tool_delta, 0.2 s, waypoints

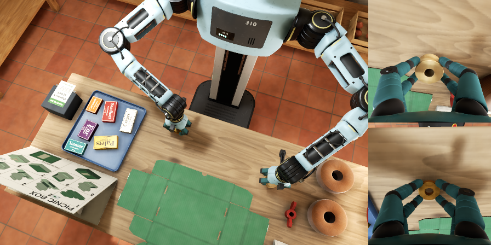R -62 1056 364, 1 100 -2, 94 -1 -35, 22, tips 19 -20 130, 19 19 130, -19 20 131, -19 -22 131. L 307 1047 144, 0 100 0, 98 0 -18, 34, tips 19 25 131, 19 -26 131, -19 -29 131, -19 28 131. Base. Camera 1960, -3 94 35, 100 3 0

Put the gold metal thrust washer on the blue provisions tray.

R537434499501501500485t499508497i500487495m500486495r500514495 L500537500500500500485t500495499i500509498m500510498r500491498 B500500500
